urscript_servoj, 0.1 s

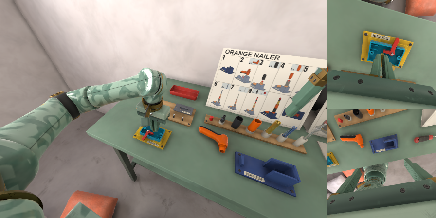R joints 131 43 -87 104 -115 134 -165, 469 -200 279, -1 0 -100, 0 -100 0, 110. L joints 78 43 -63 118 127 -136 -61, 463 188 58, 1 1 -100, 1 100 1, 7. Torso joints 212. Base. Head 24 43. Camera 199 33 449, 67 29 -69, 40 -92 0
servoj([2.2785, 0.7568, -1.5177, 1.8138, -2.0081, 2.3402, -2.8840]) # right
rq_move(0) # right
servoj([1.3603, 0.7474, -1.0933, 2.0589, 2.2215, -2.3685, -1.0675]) # left
rq_move(239) # left
set_torso([0.212])
set_base([0.000, 0.000, 0.0000])
set_head([0.4117, 0.7557])

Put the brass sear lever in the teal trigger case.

servoj([1.3638, 0.7519, -1.1042, 2.0800, 2.2295, -2.3599, -1.0459]) # left
rq_move(245) # left
set_base([0.000, 0.000, -0.0001])
